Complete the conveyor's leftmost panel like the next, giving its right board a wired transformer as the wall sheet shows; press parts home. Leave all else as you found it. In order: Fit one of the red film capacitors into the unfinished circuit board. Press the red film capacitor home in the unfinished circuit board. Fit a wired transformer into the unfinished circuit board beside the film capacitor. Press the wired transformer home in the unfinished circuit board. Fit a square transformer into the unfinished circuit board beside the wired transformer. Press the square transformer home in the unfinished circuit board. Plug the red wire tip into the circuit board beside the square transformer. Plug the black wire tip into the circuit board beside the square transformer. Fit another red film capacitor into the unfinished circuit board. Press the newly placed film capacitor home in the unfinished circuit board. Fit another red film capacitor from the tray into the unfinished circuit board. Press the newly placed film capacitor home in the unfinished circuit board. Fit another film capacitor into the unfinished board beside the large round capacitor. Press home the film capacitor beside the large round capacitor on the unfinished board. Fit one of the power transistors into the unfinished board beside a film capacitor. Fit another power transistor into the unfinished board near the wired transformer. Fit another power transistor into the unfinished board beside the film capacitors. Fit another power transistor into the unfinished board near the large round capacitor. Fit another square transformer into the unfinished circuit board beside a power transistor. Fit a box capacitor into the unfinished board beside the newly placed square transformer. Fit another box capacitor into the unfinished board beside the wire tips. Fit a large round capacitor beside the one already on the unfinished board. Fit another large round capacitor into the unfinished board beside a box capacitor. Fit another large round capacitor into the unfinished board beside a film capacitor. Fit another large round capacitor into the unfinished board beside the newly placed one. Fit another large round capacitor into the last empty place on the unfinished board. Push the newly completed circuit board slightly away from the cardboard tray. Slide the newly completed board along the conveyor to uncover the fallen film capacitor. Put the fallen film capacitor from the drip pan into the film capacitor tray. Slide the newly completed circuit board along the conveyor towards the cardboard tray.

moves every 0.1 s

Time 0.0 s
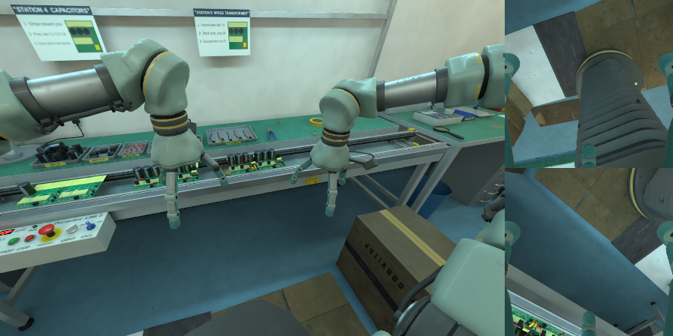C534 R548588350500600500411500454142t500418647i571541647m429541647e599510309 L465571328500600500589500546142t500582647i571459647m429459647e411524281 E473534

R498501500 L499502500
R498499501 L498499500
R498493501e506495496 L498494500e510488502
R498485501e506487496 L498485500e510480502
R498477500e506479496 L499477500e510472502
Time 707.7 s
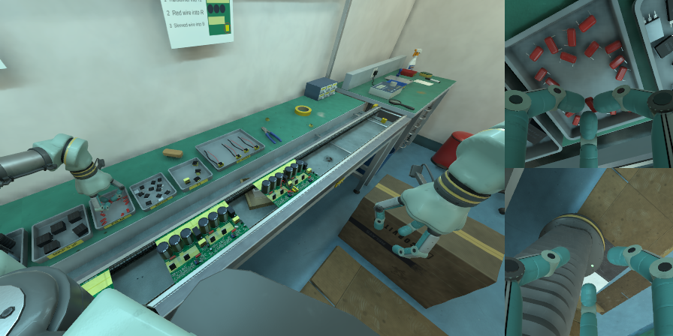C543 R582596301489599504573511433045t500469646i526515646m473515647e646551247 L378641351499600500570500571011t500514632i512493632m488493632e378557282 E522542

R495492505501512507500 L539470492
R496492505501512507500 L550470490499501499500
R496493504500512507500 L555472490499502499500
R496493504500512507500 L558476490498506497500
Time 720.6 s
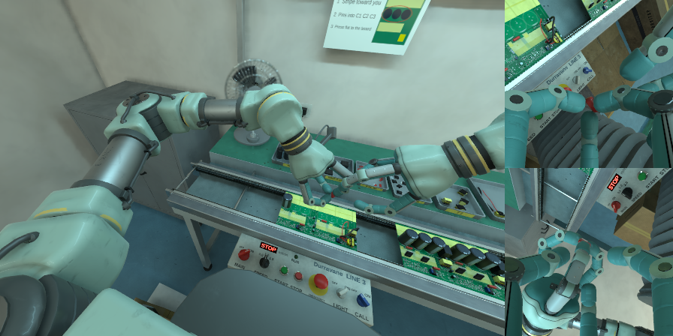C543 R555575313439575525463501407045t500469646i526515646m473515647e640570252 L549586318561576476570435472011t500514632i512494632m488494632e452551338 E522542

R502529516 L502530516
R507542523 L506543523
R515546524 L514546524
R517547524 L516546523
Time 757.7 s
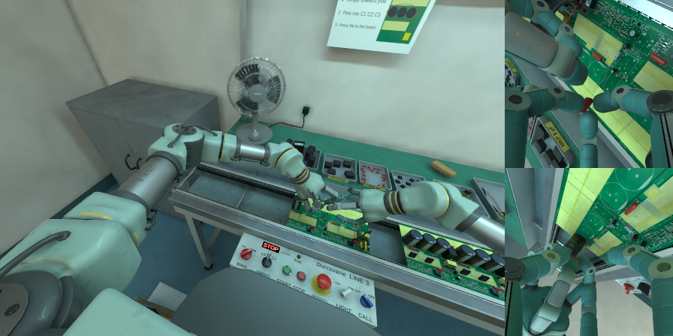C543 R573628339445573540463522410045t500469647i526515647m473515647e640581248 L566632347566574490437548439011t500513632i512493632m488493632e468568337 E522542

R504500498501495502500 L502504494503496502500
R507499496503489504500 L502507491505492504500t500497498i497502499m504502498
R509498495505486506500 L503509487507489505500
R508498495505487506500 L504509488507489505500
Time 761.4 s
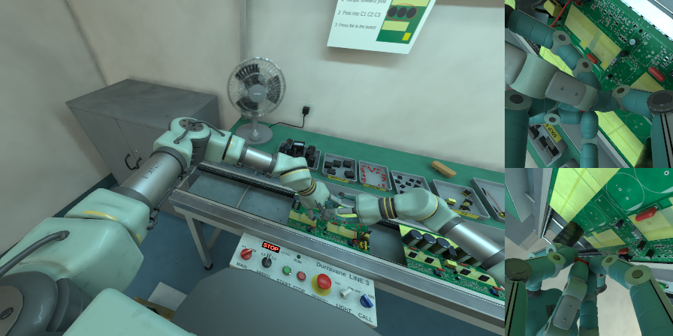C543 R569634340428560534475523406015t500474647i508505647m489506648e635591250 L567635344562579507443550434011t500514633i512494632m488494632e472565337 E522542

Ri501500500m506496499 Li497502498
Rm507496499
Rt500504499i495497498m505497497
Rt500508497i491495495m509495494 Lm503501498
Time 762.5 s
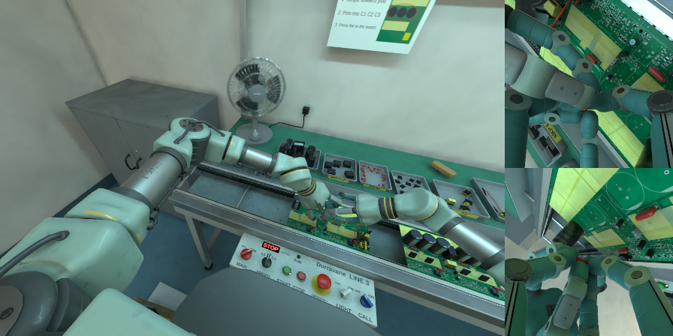C543 R568633340428560534475523406011t500476646i506504646m493504647e635591250 L567635344562578507443550434011t500514633i512494632m489494632e472565337 E522542

hold
Lt500498499i499501500m501501499
Lt500499500i499500500m500501500
Lt500502500i501499500m499499500
Lt500503500i502499500m497498500
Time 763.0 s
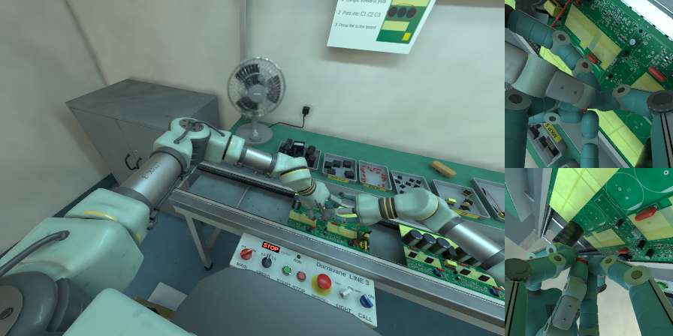C543 R569634340428560534475523406011t500476646i506504646m493504646e635591250 L567635344562578507443550434012t500515634i513494632m488494632e472565337 E522542

Lt500504500i504498500m496497500
Ri490490493m510493494 Lt500506499i505497500m494496500
Li505497500m494495500
Rt500510497i492491494m506494496 Lt500504498i502498500
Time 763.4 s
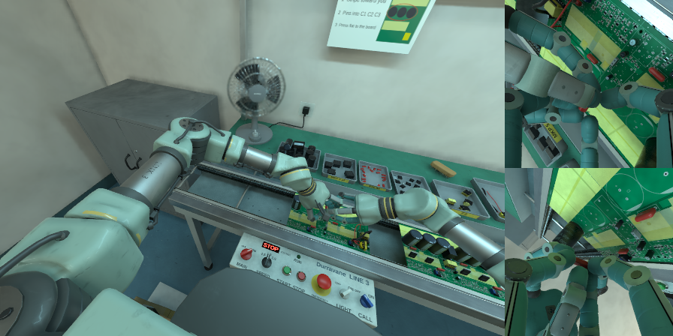C543 R569634340428561534475523406010t500476646i506504646m494504646e635591250 L567635344562579506443550434025t500521633i518491632m482490632e472565337 E522542

Rt500508497i493492495m504496497 Lt500501499m499498500
Lt500499500
Rt500509496 L499500498
Ri494492495 L497498498
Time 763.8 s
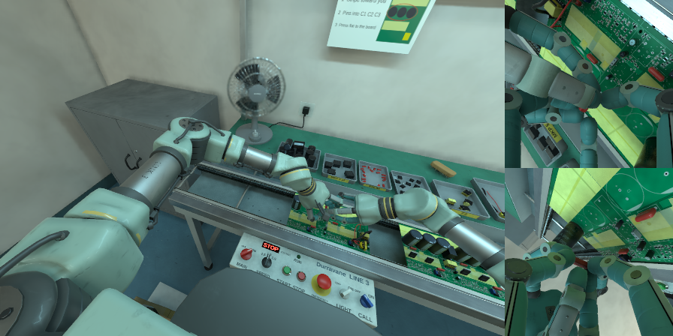C543 R569634340428561534475523406011t500475647i506504646m493504646e635591250 L567635344562579506443550434026t500521632i518490632m481489632e472565337 E522542

L495494497t500509500i508495500m493496500
L493491497t500512502i511493502m490494502
L491488497
L489487497t500505501
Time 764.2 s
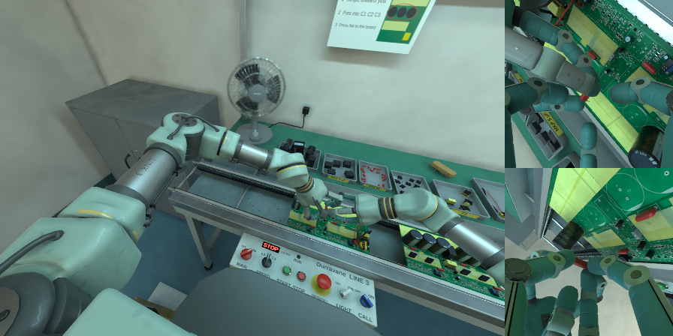C543 R568634340428561534475523406011t500475646i506504646m493504646e635591250 L564631344562579507444550434047t500532634i527484634m473484634e469562337 E522542

L490488496t500502500
L492490497
L495494497
hold
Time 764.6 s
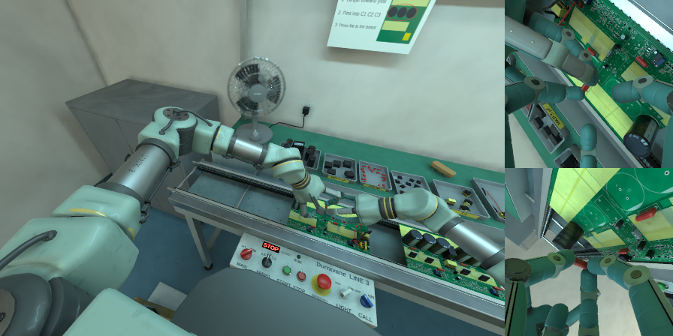C543 R569634340428561534475523406011t500475646i506504646m493504646e635591250 L561627343562579507443550434049t500533634i528484634m472484634e466559338 E522542

hold
hold
R496498502504493490500 L490496495506504503500t500496499i497502499m503502499
R490494504508487480500t500510496m505496497 L479491492511509506500t500495499i496502499m504502499
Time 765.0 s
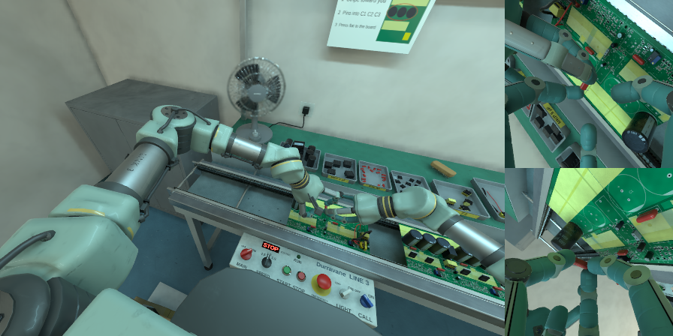C543 R567633341431564532481527406011t500475646i506504646m493504646e635590250 L558626343560579508441551438047t500531634i528484634m473484634e464558338 E522542

R485490506511482474500t500511496i493491494 L471487490514512508500
R485491505511481473500t500510496i494492495 L470488490514512509500i497502499m504502499
R486491506509479474500 L471488490514512509500i497502499
R486491506508478474500 L472488490514512510500t500498500
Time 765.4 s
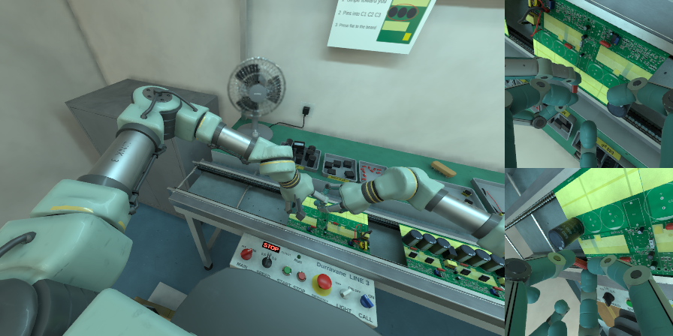C543 R562630343448581527517540410011t500475646i506504646m493504646e633578261 L547621340554583514427554458039t500528633i524486633m477486633e459547338 E522542

R486491506506477475500 L472488490514513510500m501501500
R486491506504476475500 L473489489514513511500
R485491506503475476500 L476492488514513510500
R485491506501475476500 L481494487514512510500
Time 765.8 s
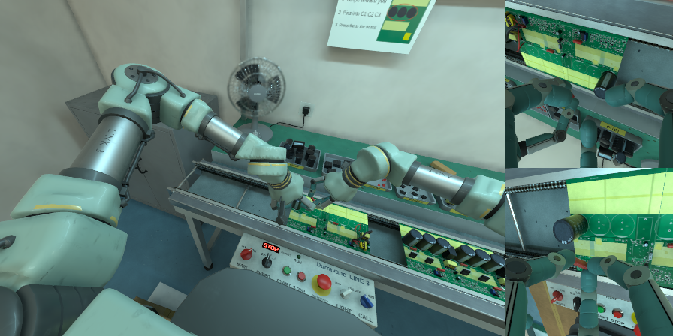C543 R557627346469593519555534424011t500475646i506504646m493504646e625564273 L537617336546586522416550480036t500526633i523487632m477487633e456537336 E522542

R485491505500474477500 L485498485514512509500
R485491505498474478500 L488499484514512509500
R486492505497473479500 L489500484514512509500
R486495505495474480500 L489500484514512509500
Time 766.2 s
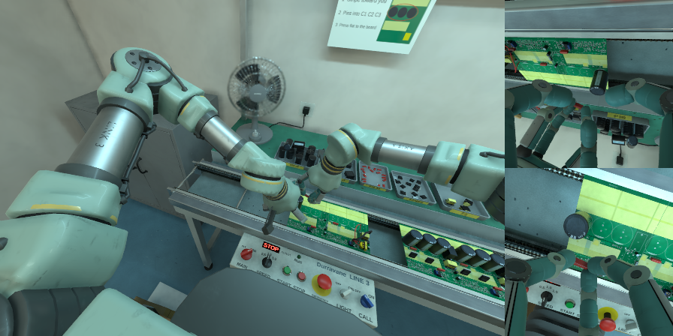C543 R552623348491599510584512448011t500475646i506504646m493504646e611552284 L532616331540586531409542503036t500526633i523487632m478487633e460531334 E522542

R489508504495479483500 L489500484514512510500
R493523502496485488500 L489501484514512510500
R498530500 L492500487512510509500
R501526498 L495501491508507507500
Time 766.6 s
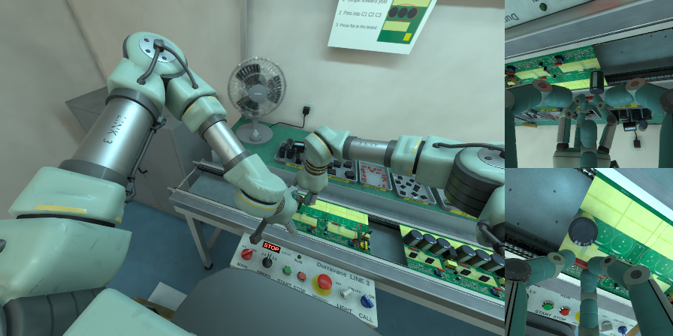C543 R550630349504600505593498463011t500475646i506504646m493504646e598550291 L527616326536585539407529522036t500526633i523487632m478487633e468525333 E522542

R502516498 L499500495505503504500
L500500498502501502500
hold
hold
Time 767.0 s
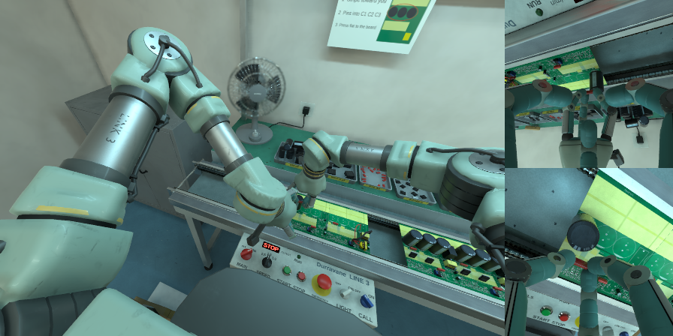C543 R549633349504600505593498463011t500475646i506504646m493504646e597553291 L526616325534584541407526524036t500526633i523487632m478487633e471524332 E522542

hold
hold
hold
R502501497 L503501501
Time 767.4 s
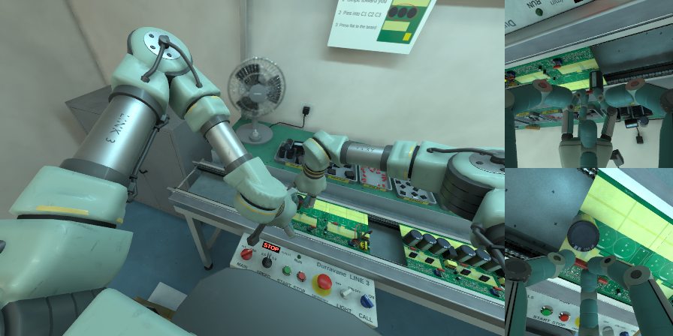C543 R549633349504600505593498463011t500475646i506504646m493504646e598553291 L526616325534584541407526524036t500526633i523487632m478487633e471524332 E522542

R502500497 L504501501
L503501501
hold
hold
R502504496502501500500
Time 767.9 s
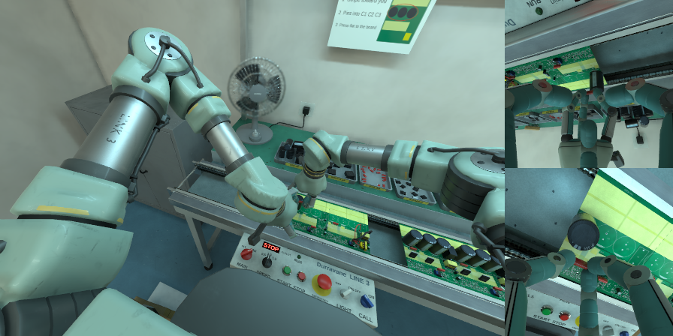C543 R549632349504600505593498463011t500475646i506504646m493504646e598552291 L527616325534585541407526524036t500526633i523487632m478487633e471524332 E522542

R502507495504502501500
R502512496
R501516497
R502519498
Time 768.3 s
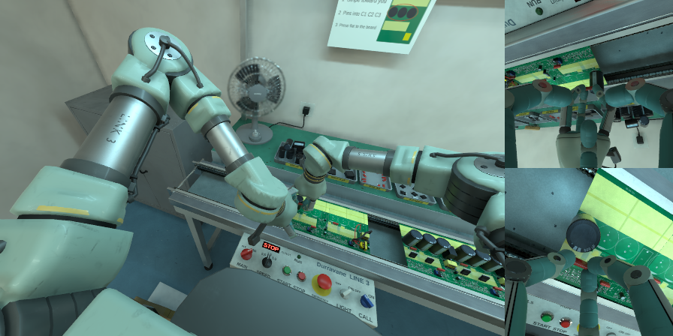C543 R549636348503600508592501461011t500475646i506504646m493504646e599555290 L527616325534585541407526524036t500526633i523487632m478487633e471524332 E522542

R501520498
R502518498
R501517498
R502515498
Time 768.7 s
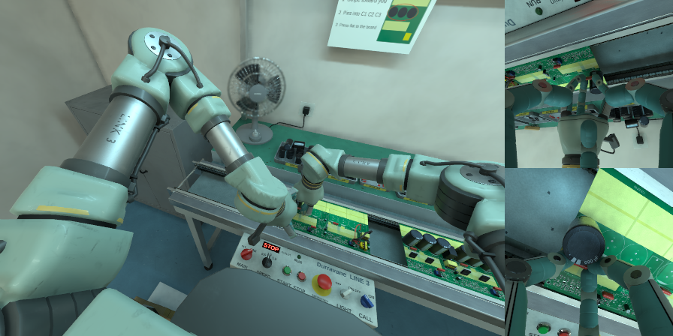C543 R549642348503600508592501461011t500475646i506504646m493504646e599559291 L527616325534585541407526524036t500526633i523487632m478487633e471524332 E522542

R502512498
R502507498
hold
hold
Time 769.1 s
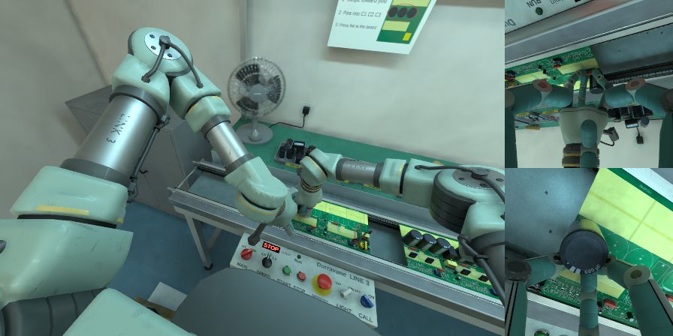C543 R549645348503600508592501461011t500475646i506504646m493504646e598561291 L527616325534584541407526524036t500526633i523487632m478487633e471524332 E522542

hold
R502502498501500501500
R502503498
R502504498
R501504498
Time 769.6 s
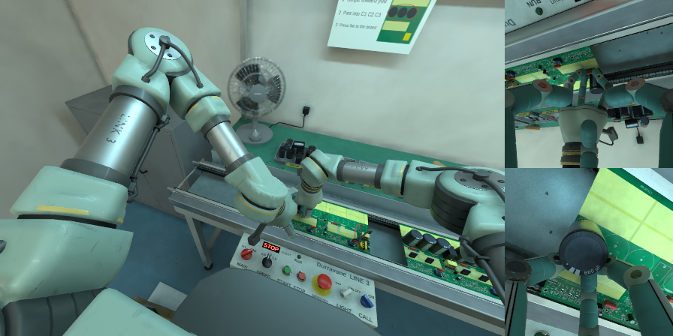C543 R549646348502600509592502461011t500475646i506504646m493504646e599562291 L527616325534585541407526524036t500526633i523487632m478487633e471524332 E522542

hold
R502503498
R502502498
hold
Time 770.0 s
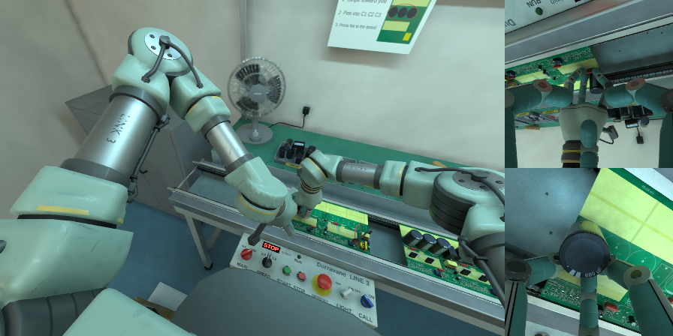C543 R549646348502600509592502461010t500475646i506504646m493504646e598562291 L527616325534584541407526524036t500526633i523487632m478487633e471524332 E522542

hold
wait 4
R503502498
hold
R502502499
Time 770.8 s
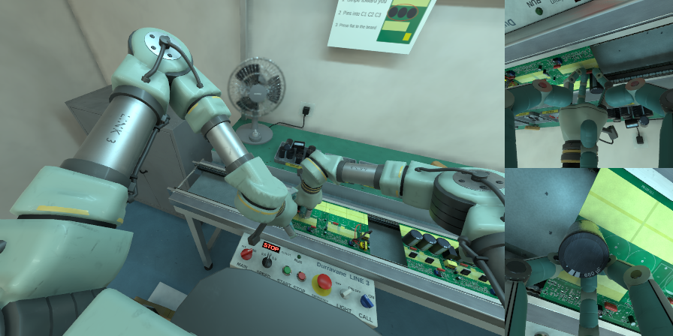C543 R549646348502600509592502461010t500475646i506504646m493504646e599562291 L527616325534584541407526524036t500526633i523487632m478487633e471524332 E522542

hold
R501502498
hold
hold
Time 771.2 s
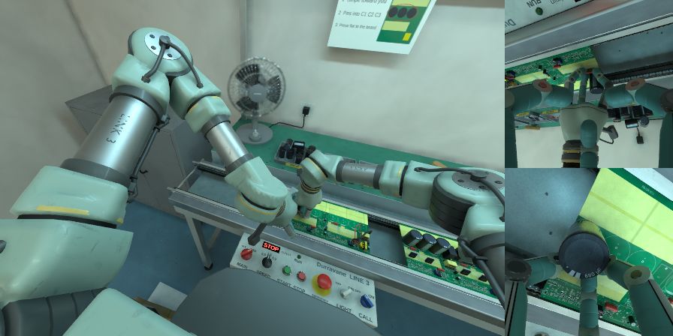C543 R549646349502600509592502461010t500476646i506504646m493504646e598562291 L527616325534584541407526524036t500526633i523487632m478487633e471524332 E522542

R502502498t500511496i493492494m505495497
Ri491491494m506494497
Rt500510497i493492495m505496497
Rt500509497i494492495
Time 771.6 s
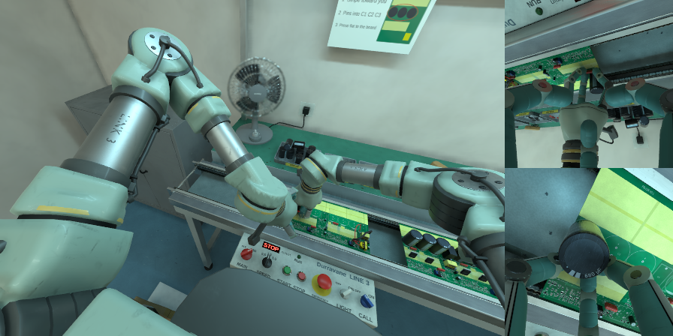C543 R549646349502600509592502461010t500476646i506504646m492504647e598562291 L527616325534584541407526524036t500526633i523487632m478487633e471524332 E522542

hold
Rt500511496i492491494m506495496
Rt500510496i494492495m505496497
R502503498
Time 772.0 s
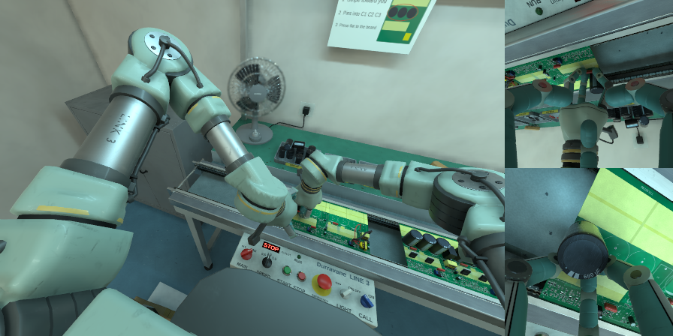C543 R549646349502600509592502461011t500476646i506503646m493504647e598562291 L527616325534584541407526524036t500526633i523487632m478487633e471524332 E522542

Rt500509497
Rt500510496i493492494m506495496
Rt500511496i492491493m507494496
Ri490490492m508493495
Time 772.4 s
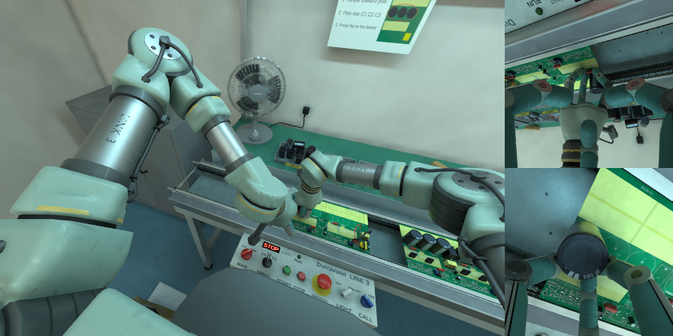C543 R549646349502600509592502461010t500476646i506503646m493504646e598562291 L527616325534584541407526524036t500526633i523487632m478487633e471524332 E522542

Rt500512495
R502502497
R502499497
R502496497500500500500
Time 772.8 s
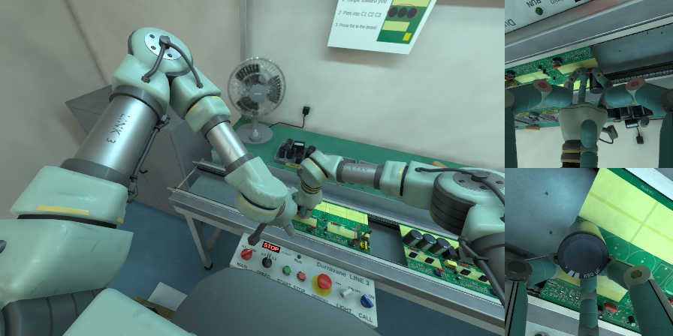C543 R549646348502600509592502461010t500476646i506503646m493504647e599562291 L527616325534585541407526524036t500526633i523487632m478487633e471524332 E522542

R501496498t500511496i493491494m507495496
Rt500509497i494492496m506496497
hold
hold
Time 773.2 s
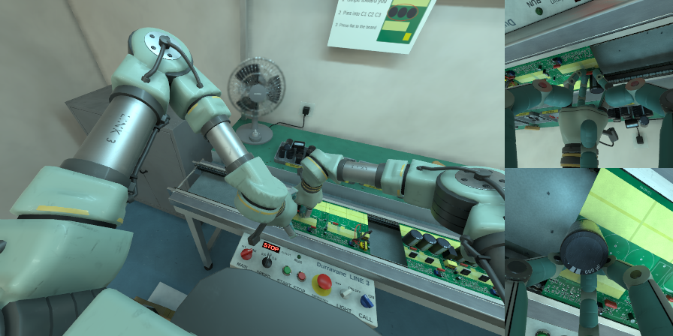C543 R549645348502600509592502461011t500475647i506503646m492504647e599561290 L527616325534584541407526524036t500526633i523487632m478487633e471524332 E522542

R502501498t500510496i494492495
hold
R502501498499500498500
R502502498499500496500
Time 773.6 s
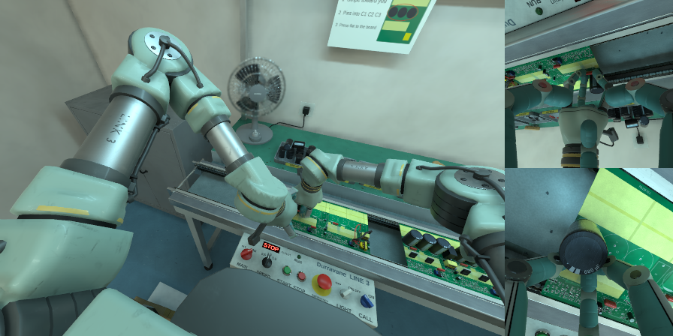C543 R549645348503600508592501461011t500476647i506503646m492504647e598561291 L527616325534585541407526524036t500526633i523487632m478487633e471524332 E522542

R501502498499500496500
R502503498
hold
R503503498
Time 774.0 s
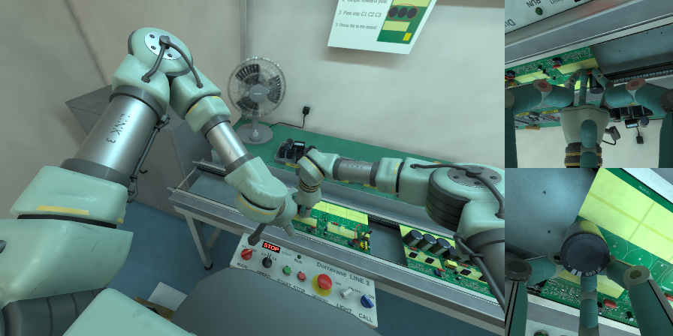C543 R549645348505600508592498461011t500476647i506503646m492504647e596561291 L527616325534584541407526524036t500526633i523487632m478487633e471524332 E522542

R502503498
R502503498
hold
hold
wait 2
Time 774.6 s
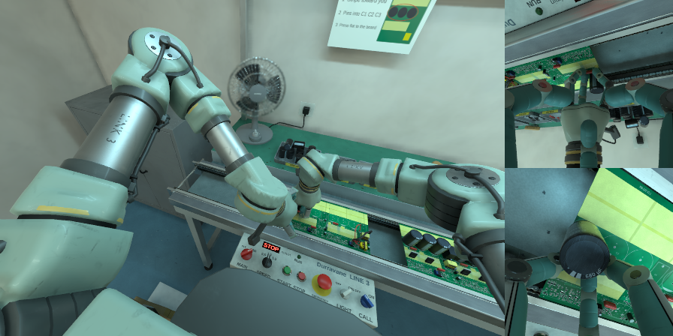C543 R549646348505600508592498461011t500476647i506503646m492504647e596561292 L527616325534585541407526524036t500526633i523487632m478487633e471524332 E522542

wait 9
R502502498
hold
hold
hold
hold
R501502498
hold
hold
hold
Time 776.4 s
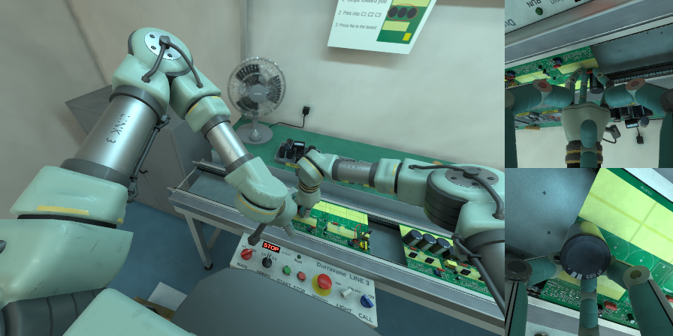C543 R549646349505600508592498461011t500476646i506503646m492504647e596561292 L527616325534584541407526524036t500526633i523487632m478487633e471524332 E522542

R502501497
R502500497
R502499497500499500500
hold
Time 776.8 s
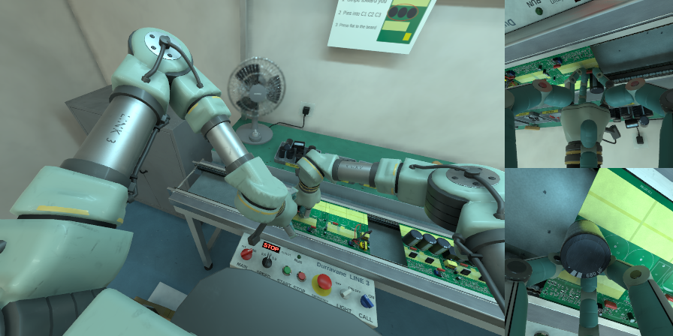C543 R549646348505600508592498461011t500476646i506503646m492504647e596561291 L527616325534585541407526524036t500526633i523487632m478487633e471524332 E522542

R502500498500498500500
hold
hold
R503502498
hold
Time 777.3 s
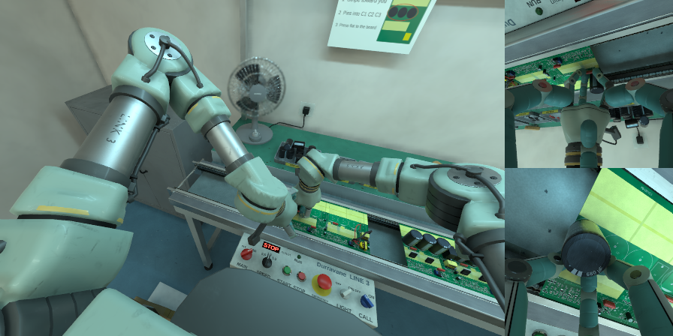C543 R549645348505600508593498463011t500476646i506503646m492504647e596561291 L527616325534584541407526524036t500526633i523487632m478487633e471524332 E522542

R502503497
hold
hold
hold
R502501498
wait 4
R502502498
hold
hold
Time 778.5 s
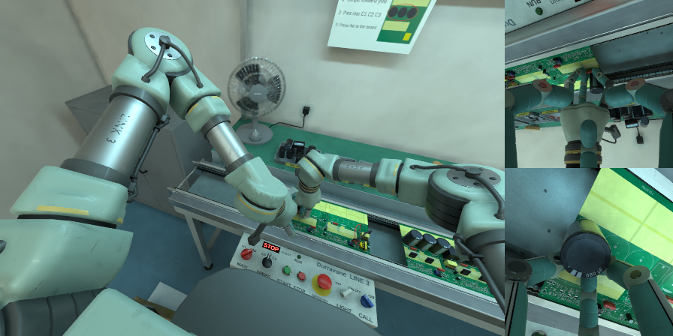C543 R549646348505600508593498463011t500476646i506503646m492504647e596561291 L527616325534584541407526524036t500526633i523487632m478487633e471524332 E522542

R502502498
hold
hold
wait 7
R502502499
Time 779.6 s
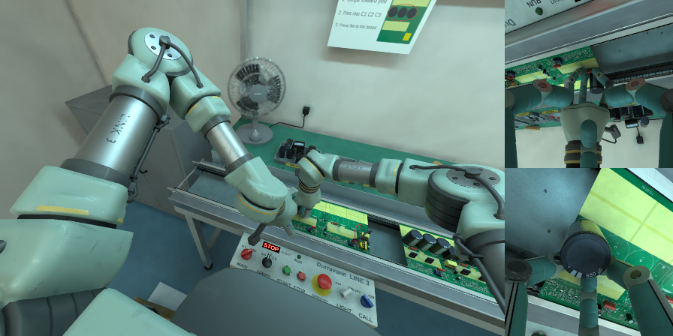C543 R549646348505600508593498463011t500476646i506503646m492504647e596561292 L527616325534584541407526524036t500526633i523487632m478487633e471524332 E522542

Rm506495496
hold
hold
hold
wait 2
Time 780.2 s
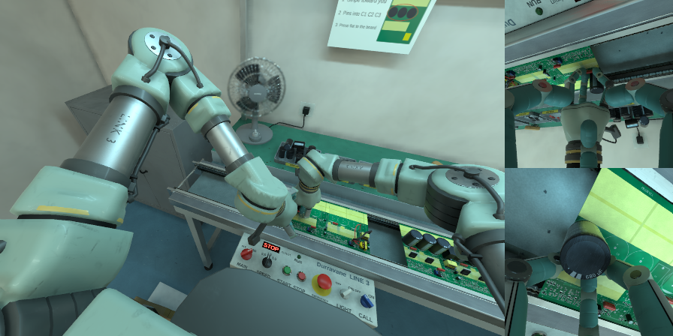C543 R549646349505600508593498463010t500476646i506503646m492504647e596561292 L527616325534584541407526524036t500526633i523487632m478487633e471524332 E522542

R501502498500499499500t500511496i493491494m507493495
R501501498500498499500t499512495i491491493m508493494
Ri491490493m509492494
R502501498500499500500t499511496i493492495m507494496
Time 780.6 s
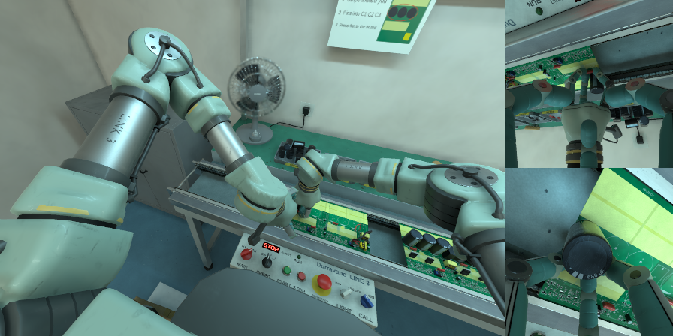C543 R549646349506600508593497465010t500476646i506503646m493504646e596561292 L527616325534585541407526524036t500526633i523487632m478487633e471524332 E522542

R502502497500499500500t500509497i495493496m505495497
hold
hold
Rt500510496
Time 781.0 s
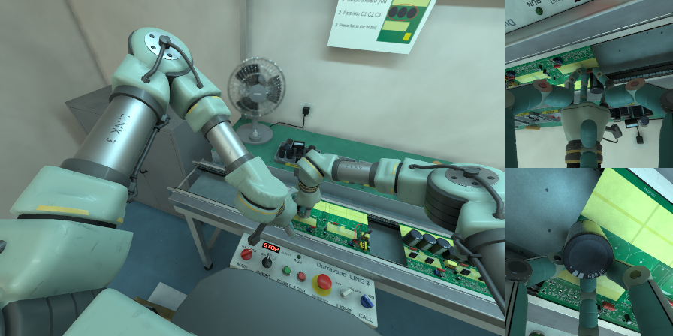C543 R549646348505600508594498465011t500475647i506503646m492504647e596561292 L527616325534584541407526524036t500526633i523487632m478487633e471524332 E522542

hold
hold
hold
R502502498
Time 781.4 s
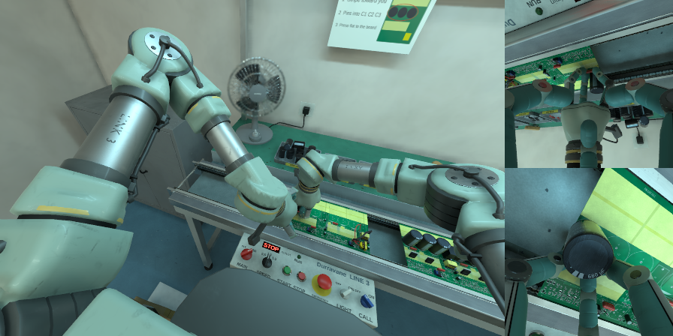C543 R549646348505600508594498465011t500476647i506503646m492504647e596561292 L527616325534584541407526524036t500526633i523487632m478487633e471524332 E522542

R502502498500501500500
hold
hold
hold
hold
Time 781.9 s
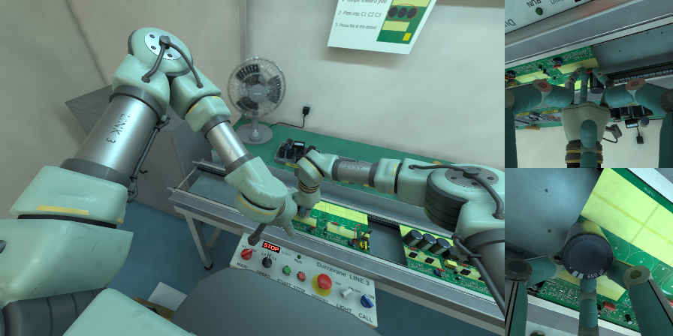C543 R549646348505600508593498464011t500476646i506503646m492504647e596561292 L527616325534584541407526524036t500526633i523487632m478487633e471524332 E522542

hold
R503502498
hold
hold
R502502499
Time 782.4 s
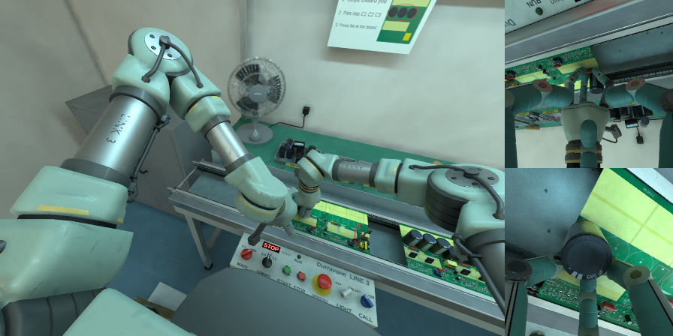C543 R549646348505600508593498465011t500476646i506503646m492504647e596561292 L527616325534584541407526524036t500526633i523487632m478487633e471524332 E522542

hold
Ri494492495m507495496
Rt499510496i493491494m508494495
Rt499511496i491490493m509493495
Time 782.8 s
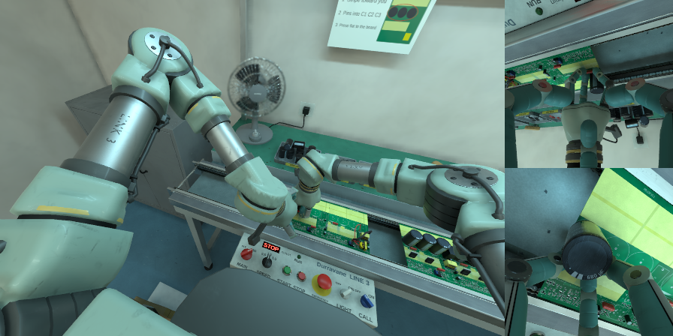C543 R549646349505600508593498464010t500476646i506503646m492504647e596561292 L527616325534584541407526524036t500526633i523487632m478487633e471524332 E522542

Rt499512495m509493494
hold
hold
Rt500509497i495493496m505495497
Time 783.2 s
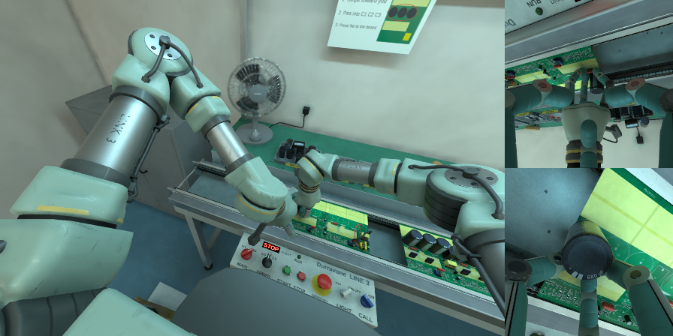C543 R549646349505600508593498465010t500476646i505503646m493504647e596561292 L527616325534584541407526524036t500526633i523487632m478487633e471524332 E522542

hold
R503502497500502500500m506495496
Rt499511496i493491494m507494495
R503503498500500500500t499512495i492491493m508493494
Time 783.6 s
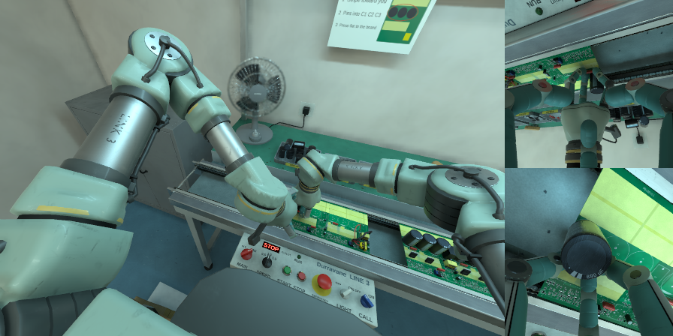C543 R549646349505600508593498463010t500475647i506503646m493504647e596561292 L527616325534584541407526524036t500526633i523487632m478487633e471524332 E522542

R502503498500498500500t500509497i495493496m505495497
Rt499510496i494492495m506494496
R502502498500501499500t499511496i493491495m507493496
Rt499512495i491490493m509493494
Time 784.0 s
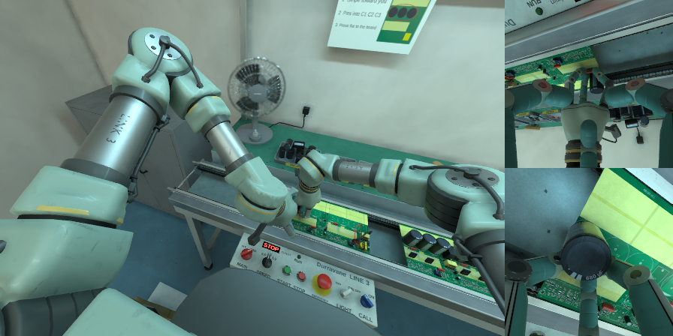C543 R549646349505600508593498465010t500476646i506503646m492504647e596561292 L527616325534584541407526524036t500526633i523487632m478487633e471524332 E522542

hold
hold
R502503498500501500500m508492495
R502502497500502500500
